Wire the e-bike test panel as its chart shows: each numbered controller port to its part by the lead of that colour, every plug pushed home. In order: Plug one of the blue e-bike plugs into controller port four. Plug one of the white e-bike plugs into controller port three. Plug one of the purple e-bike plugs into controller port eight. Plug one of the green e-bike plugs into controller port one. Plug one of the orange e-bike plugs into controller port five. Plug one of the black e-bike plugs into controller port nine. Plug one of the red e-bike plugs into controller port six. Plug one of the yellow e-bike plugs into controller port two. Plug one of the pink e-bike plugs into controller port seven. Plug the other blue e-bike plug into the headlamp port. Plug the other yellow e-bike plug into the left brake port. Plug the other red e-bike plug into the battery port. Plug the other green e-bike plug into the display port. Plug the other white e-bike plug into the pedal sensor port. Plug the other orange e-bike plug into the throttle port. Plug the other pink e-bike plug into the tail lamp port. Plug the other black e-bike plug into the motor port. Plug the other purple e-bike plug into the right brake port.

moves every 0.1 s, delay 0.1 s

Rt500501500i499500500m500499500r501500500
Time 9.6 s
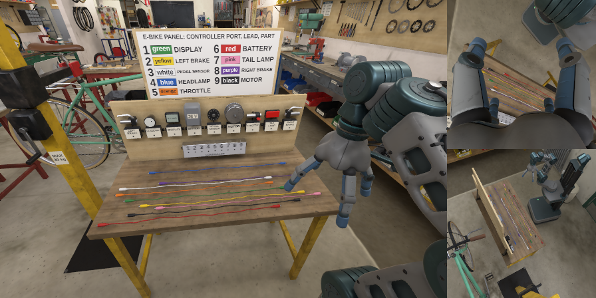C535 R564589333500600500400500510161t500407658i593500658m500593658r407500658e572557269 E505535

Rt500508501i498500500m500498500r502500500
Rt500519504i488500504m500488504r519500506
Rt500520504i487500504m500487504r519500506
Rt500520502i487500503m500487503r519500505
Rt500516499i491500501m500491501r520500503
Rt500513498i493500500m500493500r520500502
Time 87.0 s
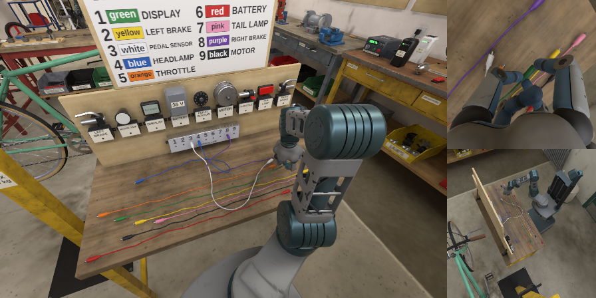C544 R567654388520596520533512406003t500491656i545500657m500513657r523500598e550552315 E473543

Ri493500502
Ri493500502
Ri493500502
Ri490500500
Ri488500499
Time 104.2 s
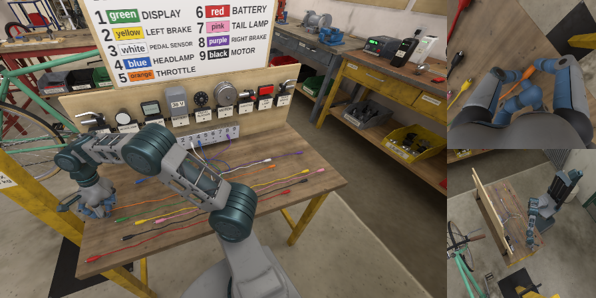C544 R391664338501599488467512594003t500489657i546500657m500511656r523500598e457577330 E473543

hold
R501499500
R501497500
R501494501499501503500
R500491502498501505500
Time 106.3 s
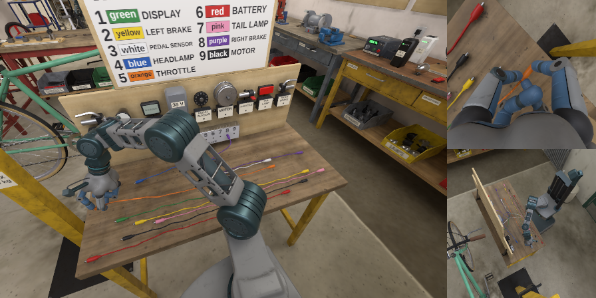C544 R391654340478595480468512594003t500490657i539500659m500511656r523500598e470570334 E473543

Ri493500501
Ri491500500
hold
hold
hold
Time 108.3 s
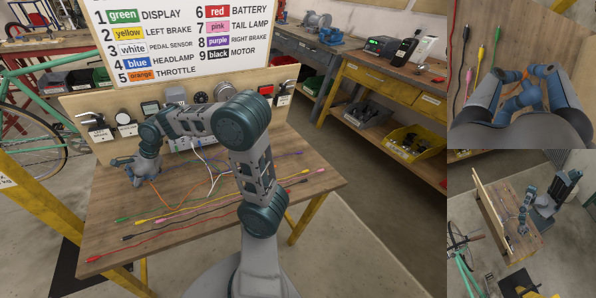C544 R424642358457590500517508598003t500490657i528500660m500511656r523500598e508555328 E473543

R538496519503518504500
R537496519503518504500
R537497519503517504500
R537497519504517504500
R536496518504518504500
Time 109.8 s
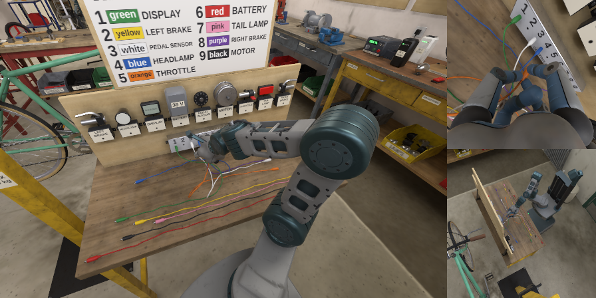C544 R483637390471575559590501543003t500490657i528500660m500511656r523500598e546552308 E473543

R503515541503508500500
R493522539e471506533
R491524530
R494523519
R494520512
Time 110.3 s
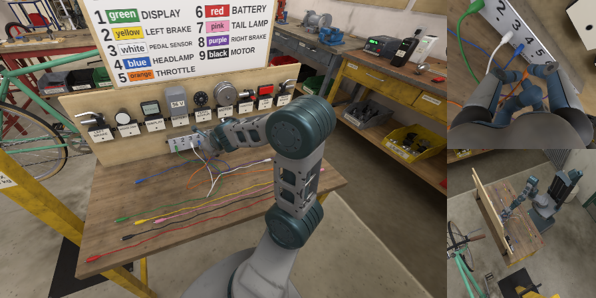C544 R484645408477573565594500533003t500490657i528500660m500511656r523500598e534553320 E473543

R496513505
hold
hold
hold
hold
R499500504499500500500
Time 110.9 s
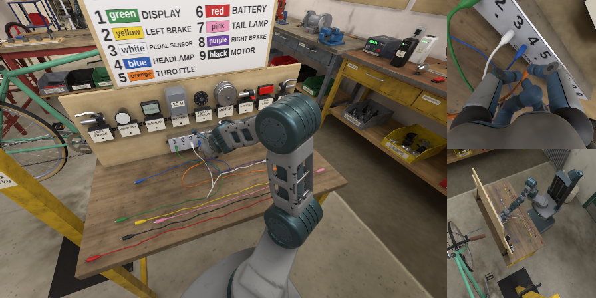C544 R483650410477573565594500534003t500490657i528500660m500511656r523500598e530555325 E473543

R497500508
R497500509499499500500
R498500507
R499499505
R498500504
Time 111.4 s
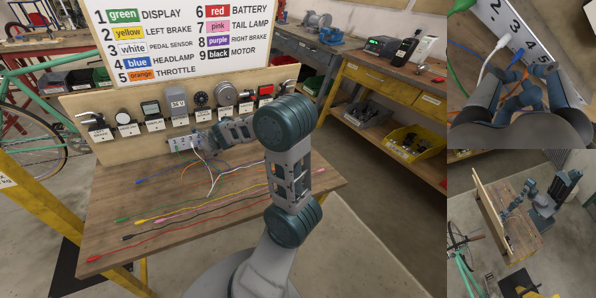C544 R482650414476574564594500535003t500490657i528500660m500511656r523500598e529556327 E473543

hold
R500500501i498500500
hold
hold
Ri499500500
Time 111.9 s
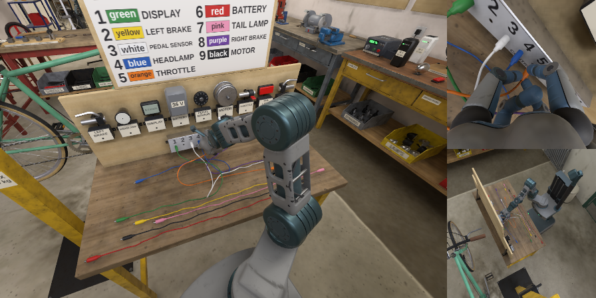C544 R482650415476574564594500535003t500490657i527500660m500511656r523500598e529556328 E473543

hold
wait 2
R499501503
R498501506
R498500507
R497499508500500500500
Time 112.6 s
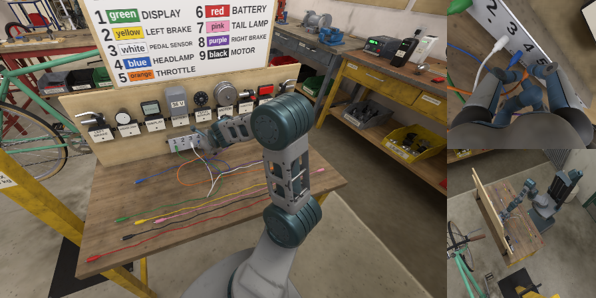C544 R481650416476574563594500535002t500490657i527500660m500511656r523500598e528556329 E473543

R496500509
R496500510
R496500510
hold
hold
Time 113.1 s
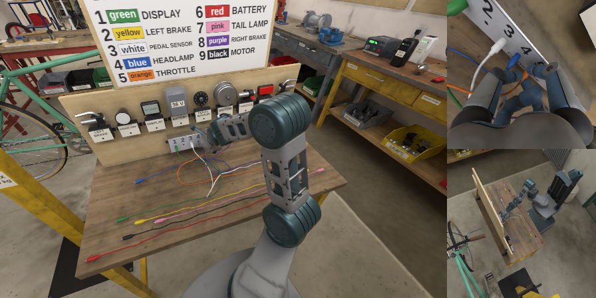C543 R481650418477574563594500534002t500490657i527500660m500511656r523500598e527557331 E473543

hold
R499500502
R500500498
R502500494
R503500491
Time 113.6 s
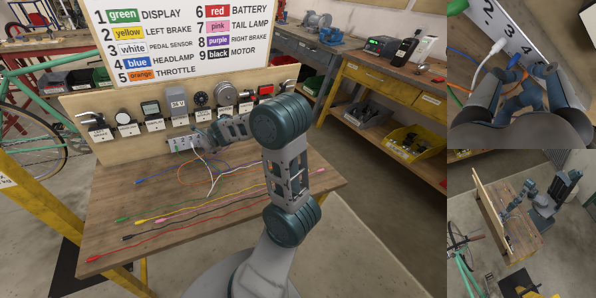C544 R481650416476573564594500535003t500490657i528500661m500512657r523500598e528556329 E473543

R504500488
R503500489
R502500493i498500500
hold
Ri496500500
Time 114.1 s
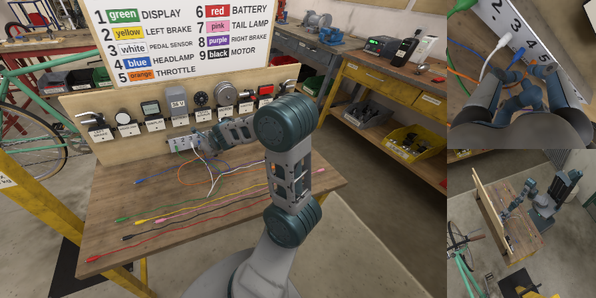C544 R482650412476573564594500534002t500490657i527500661m500511656r523500598e529555327 E473543

hold
Ri496500499
Rt500494501i509500500m500505501
Ri508500499
hold
Ri507500498
Ri507500498
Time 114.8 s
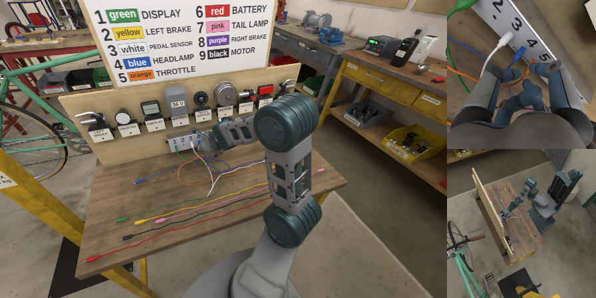C544 R482650412476574563594500535012t500485658i533500660m500515657r523500598e529555327 E473543

Ri507500498
Ri509500499
Ri507500499
hold
Ri502500499
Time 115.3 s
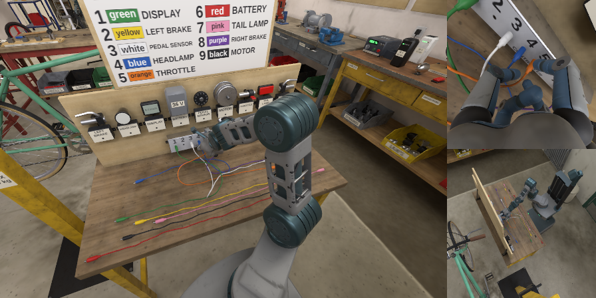C544 R482650412476574563594500535013t500484658i544500658m500516657r523500598e529555327 E473543

hold
hold
R501490494
R501481486499498499500
R496479476497493499500
R488484469495488498500
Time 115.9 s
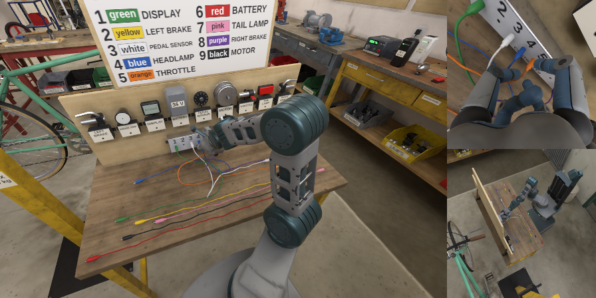C544 R482645408475574562593500537013t500484658i545500658m500516657r523500598e532554323 E473543

R482491466494485497500
R478497465493484496500
R477501466493483496500
R477502467493482495500
R477501467494482495500
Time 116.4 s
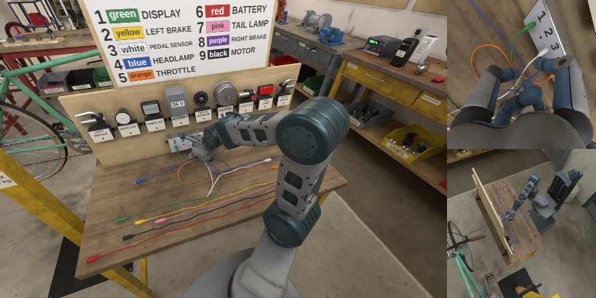C544 R472642390465582546579500561013t500484658i545500658m500516657r523500598e538552316 E473543

R476501467494483495500
R476501466494483495500
R476501466495483494500
R477501467495483494500
R476501467495483494500
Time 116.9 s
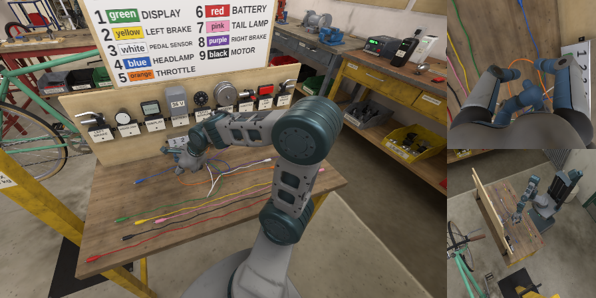C544 R460643372463589526557499582013t500484658i545500658m500516657r523500598e535552316 E473543

R476502467496483493500
R476502466497483493500
R476502466497483493500
R476501467497483493500
R476501466498483493500
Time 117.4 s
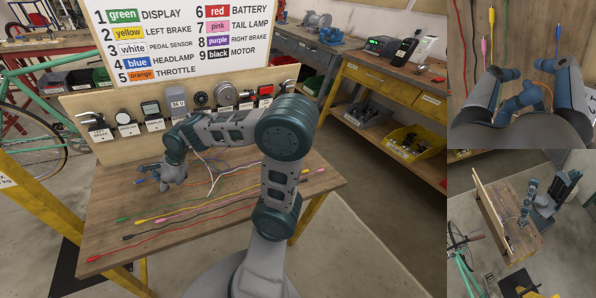C544 R447644354469595510528500596013t500484658i545500658m500516657r523500598e527552318 E473543

R476501466499483493500
R476501466499483493500
R475502466499483493500
R475502466500483492500
R476502465500483492500
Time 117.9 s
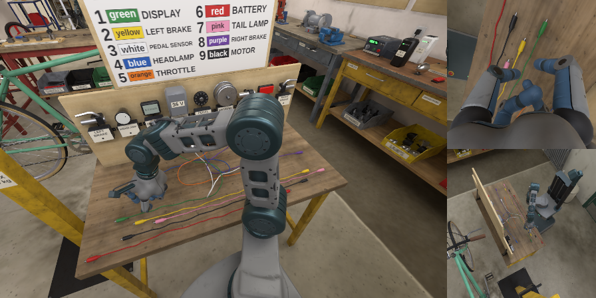C544 R435645335480598500497500600013t500484658i545500658m500516657r523500598e514553320 E473543

R476502465501483493500
R477504467501484494500e467509496
R480513473501487495500
R486523481501491496500
R491526489500495498500
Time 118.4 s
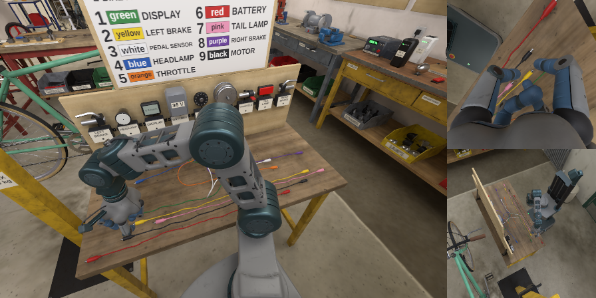C544 R423649319493600498470500595013t500484658i545500658m500516657r523500598e496557318 E473543

R496523496
R501514500
hold
hold
hold
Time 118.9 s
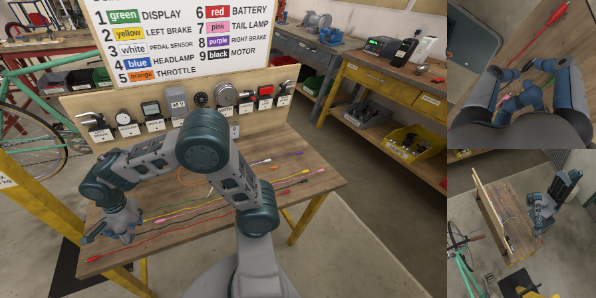C544 R422657317494600498468500595013t500484658i545500658m500516657r523500598e490559317 E473543

hold
R499503499503499500500
R499505499506499500500
R499507498508500500500
R499507499508500500500
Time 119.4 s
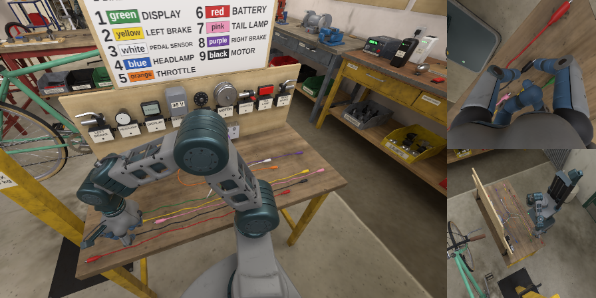C544 R422659317494600503467495594013t500484658i545500658m500516657r523500598e489559316 E473543

R499508499506500500500
R499509499505500500500
R500509500
R500507500
R500504501
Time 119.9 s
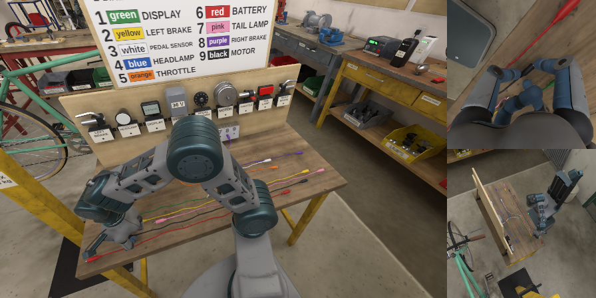C544 R421663317494599512467487594013t500484658i545500657m500516657r523500598e486560313 E473543

R500502500
hold
hold
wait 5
Rt500502500m500498500
hold
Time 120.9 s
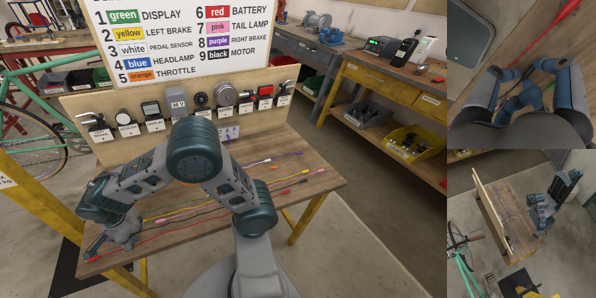C544 R421664317494599511467487594011t500485658i546500657m500515657r523500598e486560313 E473543

hold
Rt500503500m500497499
Rt500503499m500497499
Rt500503499m500497499
Rt500504498m500497499
Rm500497499
Rm500497498
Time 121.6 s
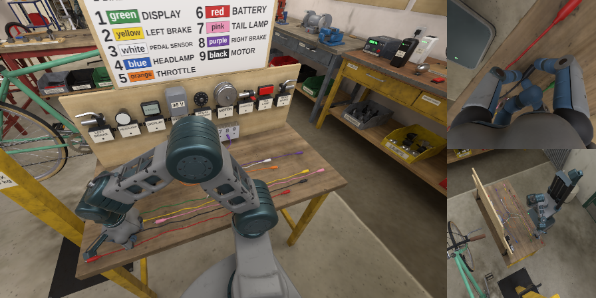C544 R421664317494599511467487594004t500489657i546500657m500512657r523500598e486560313 E473543

Rm500496498
hold
hold
R500499501
R500497501499499501500i499500500
R501494500499499503500
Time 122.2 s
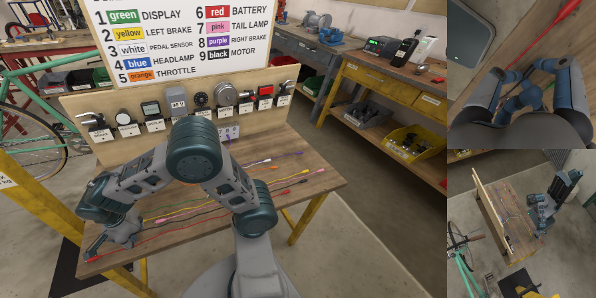C544 R421664317494599511467487594003t500490657i546500657m500511656r523500598e486560313 E473543

R502491499498499505500
R502489499497499507500
R502488499497499509500
R503487499497499509500
R502487499496499509500
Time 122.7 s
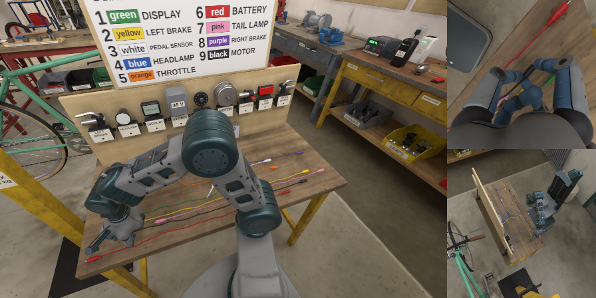C544 R422659317484598508467487593003t500490657i546500658m500511656r523500598e494558314 E473543

R502490499496499508500
R502492499497499506500
R501495499499499504500
R500498500
hold
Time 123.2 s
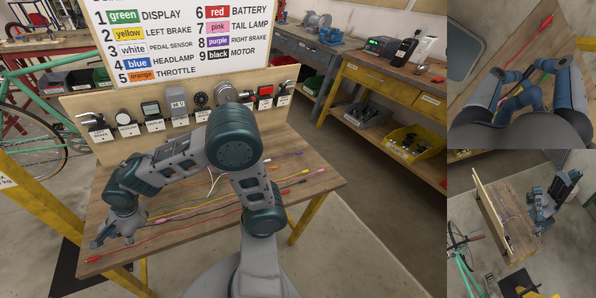C544 R422654316471596503467487593003t500490657i546500658m500511656r523500598e503555315 E473543

hold
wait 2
Ri489500500
Ri493500502
Ri493500502
Ri493500502
